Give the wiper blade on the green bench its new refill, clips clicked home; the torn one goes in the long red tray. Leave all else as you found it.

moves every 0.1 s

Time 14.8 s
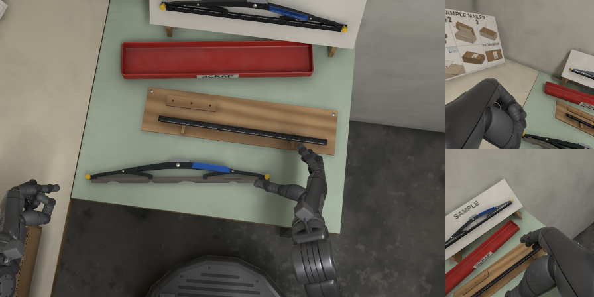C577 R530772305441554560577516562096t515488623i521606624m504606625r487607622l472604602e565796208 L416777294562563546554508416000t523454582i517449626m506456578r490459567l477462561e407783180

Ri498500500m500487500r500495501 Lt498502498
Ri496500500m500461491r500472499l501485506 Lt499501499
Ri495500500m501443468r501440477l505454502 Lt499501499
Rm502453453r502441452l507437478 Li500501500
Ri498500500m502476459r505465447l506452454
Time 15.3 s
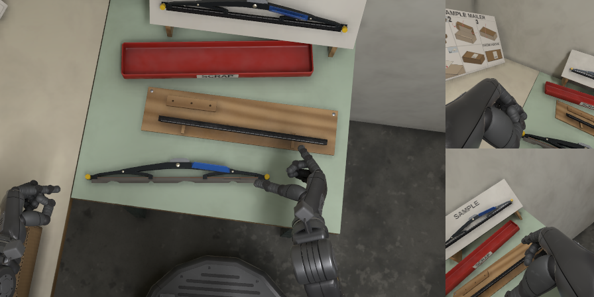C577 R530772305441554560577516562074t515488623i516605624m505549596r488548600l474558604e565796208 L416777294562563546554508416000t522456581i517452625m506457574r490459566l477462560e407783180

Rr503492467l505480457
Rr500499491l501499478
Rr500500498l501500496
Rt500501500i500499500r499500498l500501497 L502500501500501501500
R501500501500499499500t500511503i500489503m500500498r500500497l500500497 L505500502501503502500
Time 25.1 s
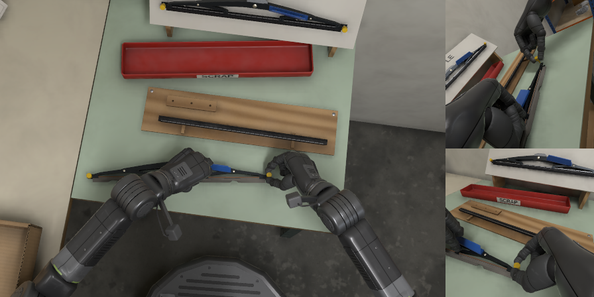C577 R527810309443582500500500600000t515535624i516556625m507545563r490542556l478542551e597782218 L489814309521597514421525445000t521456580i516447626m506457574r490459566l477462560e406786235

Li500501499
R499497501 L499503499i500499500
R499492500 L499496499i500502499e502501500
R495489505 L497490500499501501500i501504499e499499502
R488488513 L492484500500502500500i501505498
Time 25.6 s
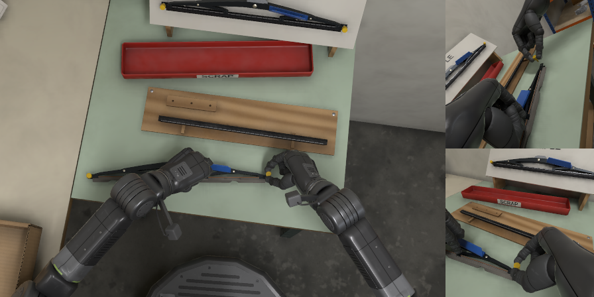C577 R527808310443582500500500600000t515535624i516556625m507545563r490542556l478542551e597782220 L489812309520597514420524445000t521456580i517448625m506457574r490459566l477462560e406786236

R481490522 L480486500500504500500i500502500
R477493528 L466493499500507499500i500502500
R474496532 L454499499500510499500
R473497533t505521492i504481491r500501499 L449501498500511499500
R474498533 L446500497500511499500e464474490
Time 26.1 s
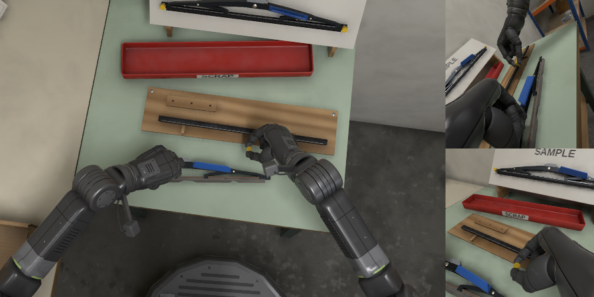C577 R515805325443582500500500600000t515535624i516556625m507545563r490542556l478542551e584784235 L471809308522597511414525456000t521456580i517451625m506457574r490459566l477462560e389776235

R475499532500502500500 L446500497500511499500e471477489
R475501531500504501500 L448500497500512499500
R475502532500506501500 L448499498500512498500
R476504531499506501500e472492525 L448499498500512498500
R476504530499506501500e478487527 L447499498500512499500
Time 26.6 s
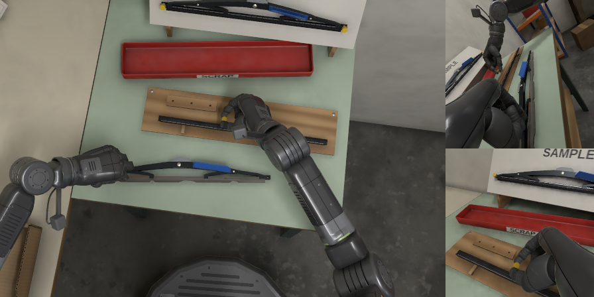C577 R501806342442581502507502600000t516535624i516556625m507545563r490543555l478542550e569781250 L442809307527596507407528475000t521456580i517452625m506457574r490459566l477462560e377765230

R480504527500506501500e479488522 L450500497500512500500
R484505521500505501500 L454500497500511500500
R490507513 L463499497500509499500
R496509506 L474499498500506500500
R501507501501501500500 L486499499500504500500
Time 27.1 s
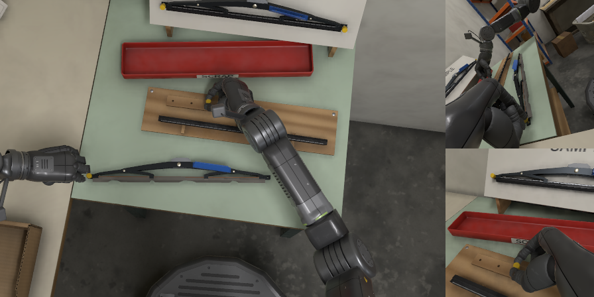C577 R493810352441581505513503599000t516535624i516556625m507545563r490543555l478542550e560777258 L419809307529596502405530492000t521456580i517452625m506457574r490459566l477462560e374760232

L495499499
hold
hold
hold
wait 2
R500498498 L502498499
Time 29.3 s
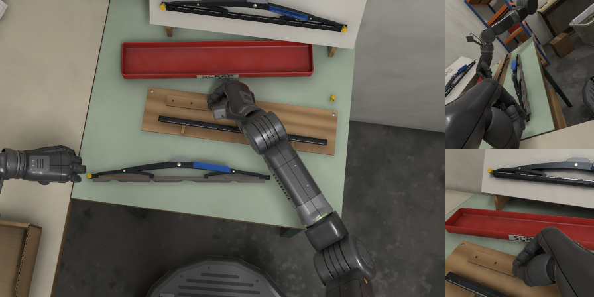C577 R494812352442581505513503599000t513541624i517551625m506544572r490540564l479539558e560778257 L418809306529596502405529493000t521456580i517452625m506457574r490459566l477462560e374760232

Rm500500497r500500497l500500498
Rm500500497l500501498
Rt503505499i501496499r500501498
Rt502505499
hold
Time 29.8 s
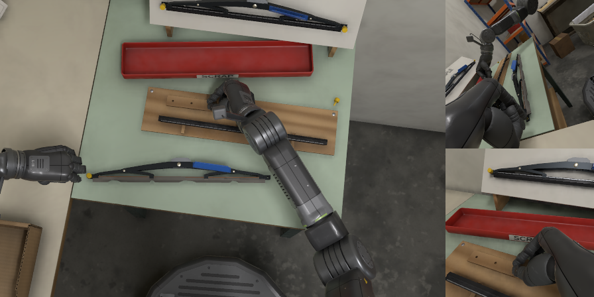C577 R494812352442581505513503599000t513541624i517551626m506544569r490541561l478540555e560778257 L418809306529596502405529493000t521456580i517452625m506457574r490459566l477462560e374760232

Rt502504498
hold
Ri500497499
R501498499i501497499
R501491499t502502499i500500499m500500501r500500501l501500501
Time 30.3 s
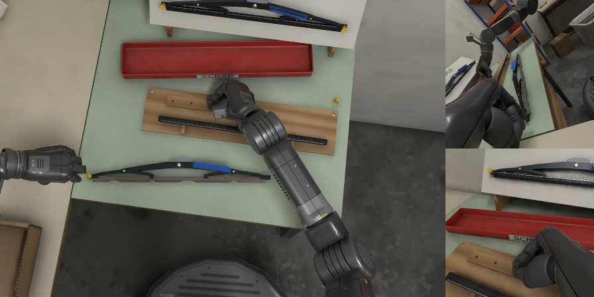C577 R494811352442581505513503599000t513540624i518550625m506544569r490541561l478540555e560778257 L418809306529596502405529493000t521456580i517452625m506457574r490459566l477462560e374760232

R502483500t502500500i500504501m500500504r500500502l501499502
R508476501501498499500t502493500i499512501m500500505r500499505l501499503
R515475501501495497500t501500500i499506501m500500504r500499503
R524481501503490495500t501495500i499508500r500500502l500500502
R530490502504486493500t500498500i499503500m500500501r500500501
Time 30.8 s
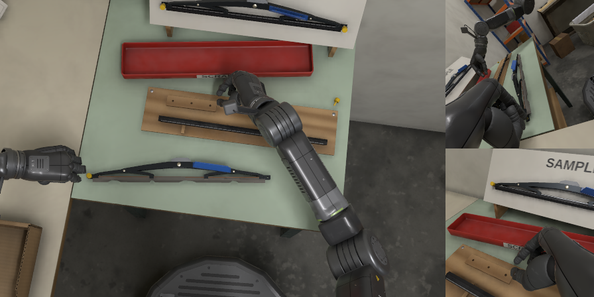C577 R502802352446584502503499600000t515535624i517558626m506544574r490540565l479539559e566775259 L418809306529596502405529493000t521456580i517452625m506457574r490459566l477462560e374760232

R535497502504484492500t500492500i499508499
R536498502504484492500t500498500i499502500
R536498502504484493500t500494500i499507500
R536498502504484493500t500495500i499506500
R536499502505485492500
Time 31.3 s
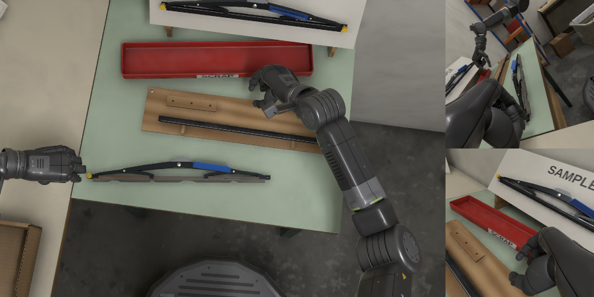C577 R521801353460591495474494596012t514527624i515566626m506544574r490540566l479539559e579767262 L418809307529596502405529493000t521456580i517452625m506457574r490459566l477462560e374760232

R535498502505485492500
R536498502504484492500
R536498502504484492500
R536499501505484492500
R536499501505484492500
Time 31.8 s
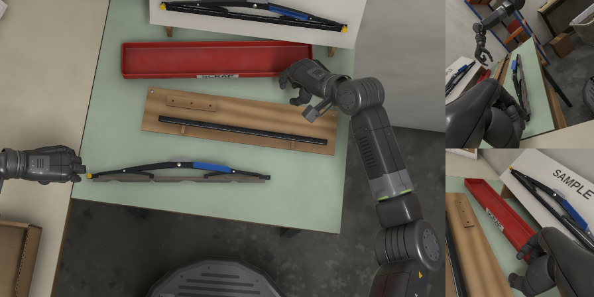C577 R540801354475597493446492584015t514526624i515568626m506544574r490540566l479539559e586761263 L418809307529596502405529493000t521456580i517452625m506457574r490459566l477462560e374760232

R536499501504485492500
R536498502504485492500
R536499501505484492500
R535499501505484492500
R534500501505484492500
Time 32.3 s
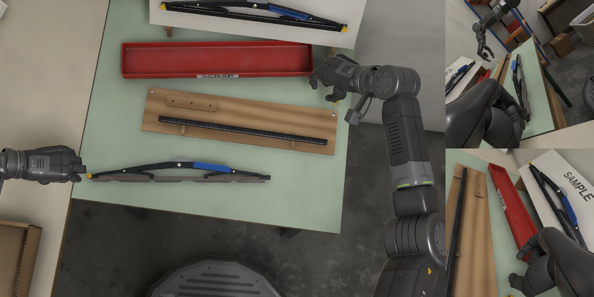C577 R560801355492600497424496565015t514526624i515568626m506544574r490540566l479539559e589754266 L418809307529596502405529493000t521456580i517452625m506457574r490459566l477462560e374760232

R532503501504485492500
R525513500503489494500
R517522500502493496500
R509523499
R503516500
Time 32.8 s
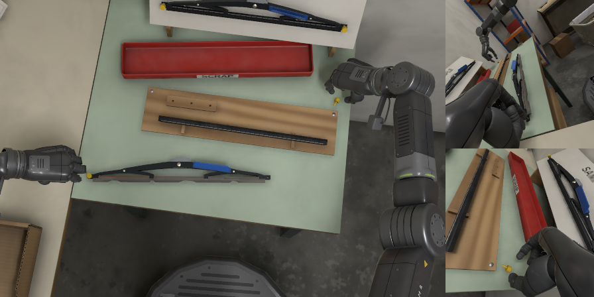C577 R570810356499600500415500553015t514526624i515568626m506544574r490540566l479539559e586751270 L418809307529596502405529493000t521456580i517452625m506457574r490459566l477462560e374760232

R500508499
hold
hold
hold
R502504499
R502508499
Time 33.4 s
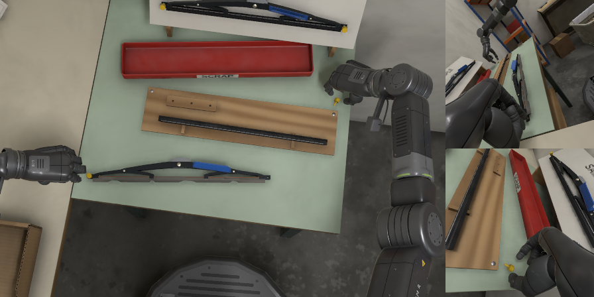C577 R570813356500600500415500553015t514526624i515568626m506544574r490540566l479539559e584751271 L418809306529596502405529493000t521456580i517452625m506457574r490459566l477462560e374760232

R501510500500499500500
R501508500
R501504499
hold
R501501498t501503500i500498500
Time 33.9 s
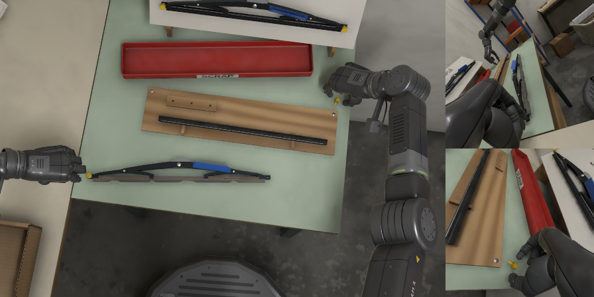C577 R570816356500600500415500552015t514526624i515568625m506544574r490540566l479539559e581750273 L418809306529596502405529493000t521456580i517452625m506457574r490459566l477462560e374760232

Rt501505500i500496500
hold
Rt500504500i500495500
Rt500503500i501494500
Rt500503500i501494500
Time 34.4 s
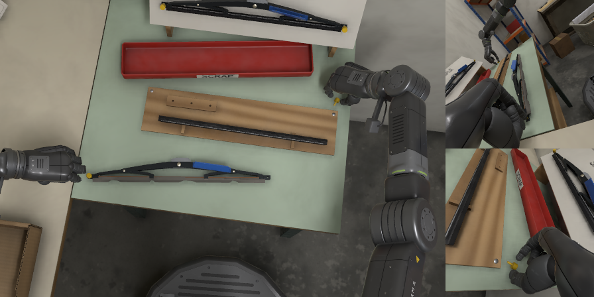C577 R570816356500600500415500552008t515531624i515565626m506544574r490540566l479539559e581750273 L418809306529596502405529493000t521456580i517452625m506457574r490459566l477462560e374760232

Rt500503500i501493499
Rt500503500i501493499
Rt500503500i501494499
Rt499504500i500495500
Rt500502499i500497499
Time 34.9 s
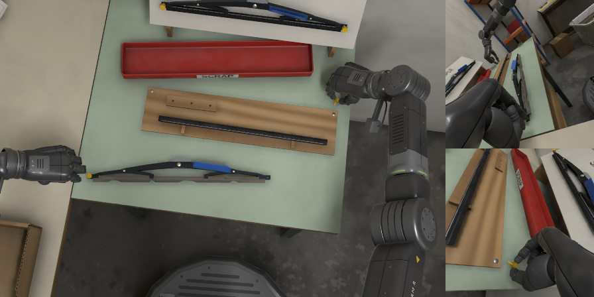C577 R570816356500600500415500552001t515535624i516559626m506544574r490540566l479539559e581750273 L418809307529596502405529493000t521456580i517452625m506457574r490459566l477462560e374760232

Rt501507498i501492497m500500498r500500498l500500499
Rt501511496i502488495m500500497r500500497l500500497
Rt501512496i502488495l501500497
Rt501512496i502488496m500500497r500500497
Rm500500497r500500497l501501498
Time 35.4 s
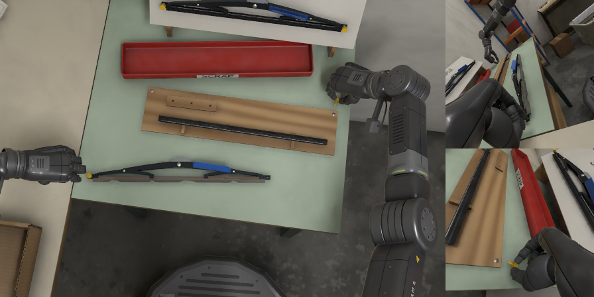C577 R570816356500600500415500552000t515536624i516557625m506544571r491540563l479539556e581750273 L418809307529596502405529493000t521456580i517452625m506457574r490459566l477462560e374760232

Rm500500497l500500498
R501501499m500500497r500500497l500500498
Rm500500497l500500498
Rm500500497r499500497l500501498
hold
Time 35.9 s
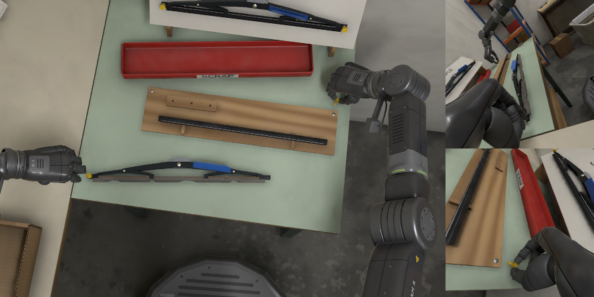C577 R570816356500600500415500552000t515536624i516557625m506544567r491540559l479540553e581750273 L418809306529596502405529493000t521456580i517452625m506457574r490459566l477462560e374760232

R501499498500501500500m500500497r500501498l500501498
R500498498500504500500
R500497499500509500500
R500497500500513500500t502512496m500501498r499501499l500501499
R499498500500516500500e516510484
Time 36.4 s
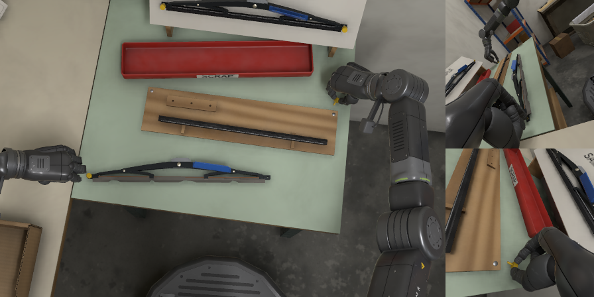C577 R570815356500600499421500562000t515536624i516557625m506544564r490541557l479541551e586754268 L418809307529596502405529493000t521456580i517452625m506457574r490459566l477462560e374760232

R499499500500518500500
R499499500501519500500r500502499
R499500500501519500500
R499499500500519500500
R499498501500519500500
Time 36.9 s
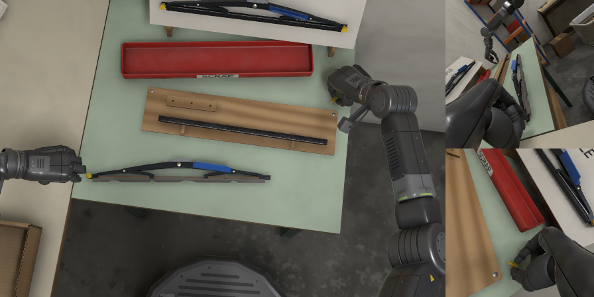C577 R569815357501600500447501585000t515536624i516557625m506545563r490543556l478542551e592759261 L418809307529596502405529493000t521456580i517452625m506457574r490459566l477462560e374760232

R498499501501519501500
R498499501500518501500
R499500500500518500500
R499499501500519500500
R499499500500519500500
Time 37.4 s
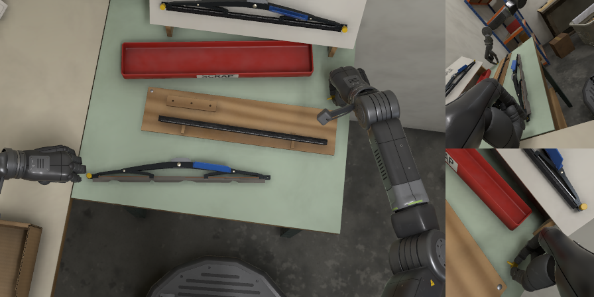C577 R568815358500600500478500598000t515536624i516557625m506545563r490543556l478542551e593761259 L418809307529596502405529493000t521456580i517452625m506457574r490459566l477462560e374760232

R499499500500518500500
R499499500500516500500
R499499501500513500500
R500501500500508500500
R500503499
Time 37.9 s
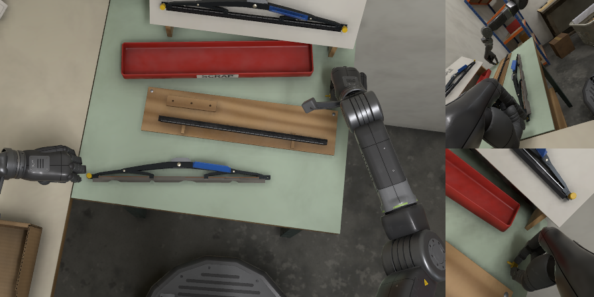C577 R567816358500600500504500600000t515536624i516557625m506545563r490543556l478542551e590764259 L418809307529596502405529493000t521456580i517452625m506457574r490459566l477462560e374760232

R500503499
hold
R501502499500500500500
hold
R501500500
hold
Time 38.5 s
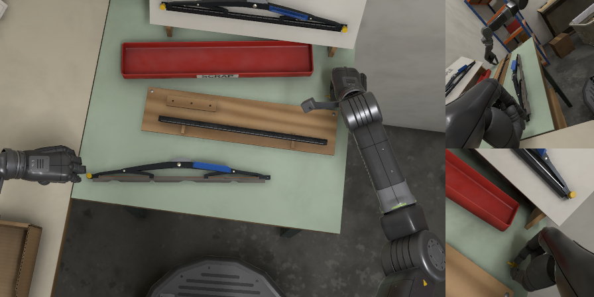C577 R567816358500600500505500600000t515536624i516557625m506545562r490543556l478542551e590764259 L418809306529596502405529493000t521456580i517452625m506457574r490459566l477462560e374760232

hold
hold
R501499499
hold
hold
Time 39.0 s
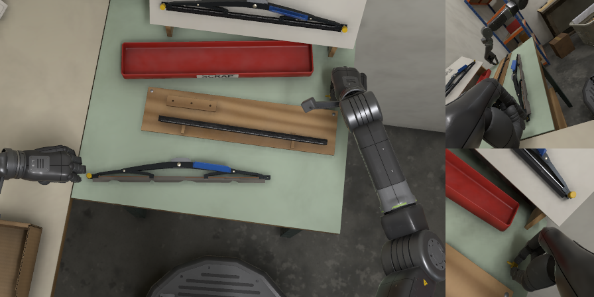C577 R567816358500600500505500600000t515536624i516557625m506545562r490543556l478542551e590764259 L418809306529596502405529493000t521456580i517452625m506457574r490459566l477462560e374760232

hold
Ri502489496
Rt501505498i501495498
Rt500499500i499500500
Ri500501500
Rt500499500i500502500
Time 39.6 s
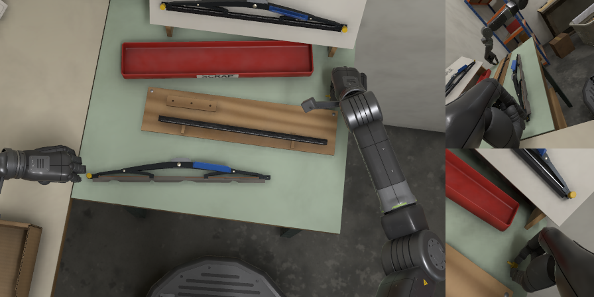C577 R567816358500600500505500600002t515534624i516558626m506545562r490543556l478542551e590764259 L418809307529596502405529493000t521456580i517452625m506457574r490459566l477462560e374760232

Rt500499500i500502500
Rt500499500
Rt500499500
hold
Rt500498500i499503500
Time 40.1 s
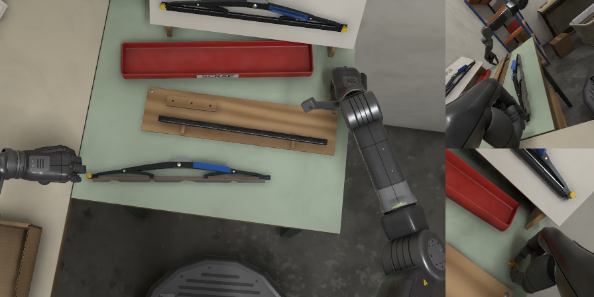C577 R567816358500600500505500600004t515533624i516559625m506545562r490543556l478542551e590764259 L418809307529596502405529493000t521456580i517452625m506457574r490459566l477462560e374760232

Ri499504500
hold
Rt500501500i500501500
Rt500496500i500504500m500499504r500499504l500499503
R500500499t500499500i500502500r500499503
R500497499500500503500t500495500i499505500m500499508r500498507l501498506
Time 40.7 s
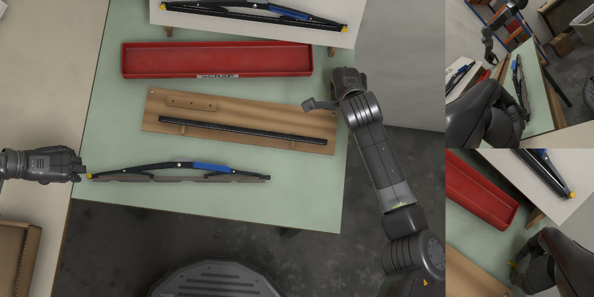C577 R567816358500600500505500600010t515530624i515565625m506544565r490542558l478541553e590764259 L418809307529596502405529493000t521456580i517452625m506457574r490459566l477462560e374760232

R501491499500500508500m500500505r500499504l500499504
R504489500501500514500m500500504r500500504l500500503
R505493500501500518500m500500502r500500502l500500502
R505498499501500519500i500499500m500500502r500500502
R504500499501500519500m500500502r500500502
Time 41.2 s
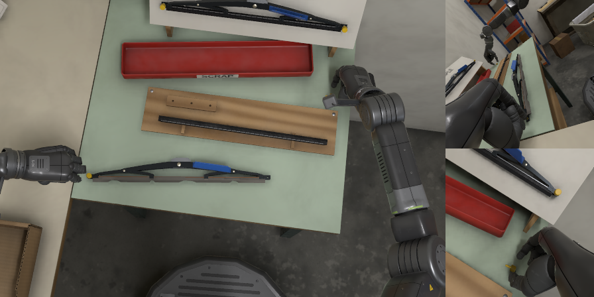C577 R567813358475597501505500600014t515527624i515568625m506544571r490541564l478540558e592764256 L418809306529596502405529493000t521456580i517452625m506457574r490459566l477462560e374760232

R504500499501500519500m500500502r500500502l501500501
R504500499501500520500m500500502
R503501499500500520500m500500502r500499501l500500501
R503501499500500519500
R503500499501500518500
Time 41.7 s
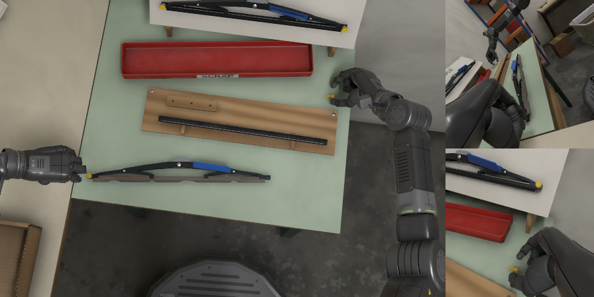C577 R568813358443582502505500600014t515527624i515568625m507543574r490540566l478540559e591766256 L418809306529596502405529493000t521456580i517452625m506457574r490459566l477462560e374760232

R503501499501501518500
R502501499501500515500
R501500499500500510500
R501499499500500505500
R501499499500500502500
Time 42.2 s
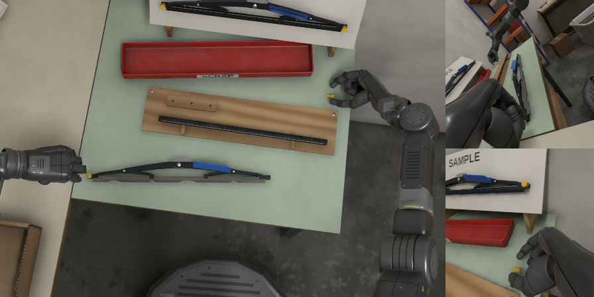C577 R568813358426567503505500600014t515527624i515568625m507543574r490540566l478540559e587766258 L418809307529596502405529493000t521456580i517452625m506457574r490459566l477462560e374760232

hold
hold
R501501499
R501504499500499500500
R501507500500498500500
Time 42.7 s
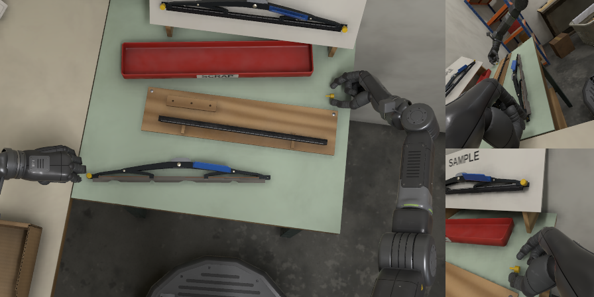C577 R568814358426567503504500600014t515527624i515568625m507543574r490540566l478540559e587765259 L418809306529596502405529493000t521456580i517452625m506457574r490459566l477462560e374760232

R501508500500498500500
R500507499500498500500
hold
R500502499500499500500
hold
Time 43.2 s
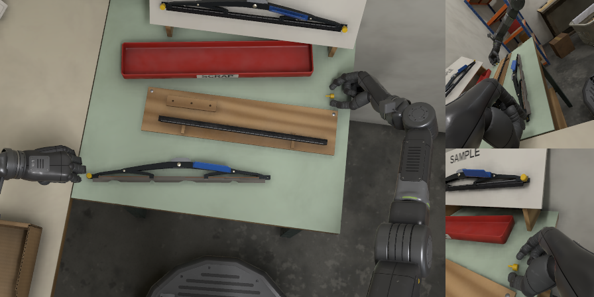C577 R568816358425567501501500600014t516526624i515567625m507543574r490540566l478540559e584762263 L418809306529596502405529493000t521456580i517452625m506457574r490459566l477462560e374760232

Rt499504500i500495500
R500502498
Ri500495500
Rt499504500i500494500
Ri500494500
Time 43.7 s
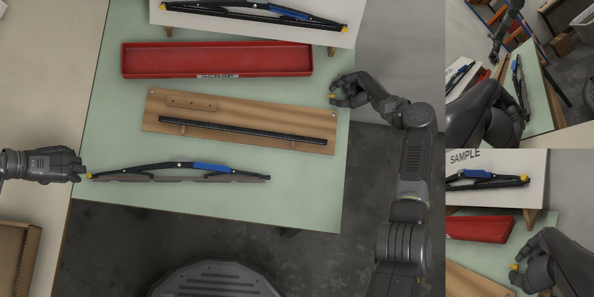C577 R568816359425567501501500600007t516531624i515562626m507543574r490540566l478540559e584762264 L418809306529596502405529493000t521456580i517452625m506457574r490459566l477462560e374760232

Rt499504500i500494500
Rt499504500i501493500
Rt499504500i501493499
Rt499505500i501492499
Rt499504499i501494498
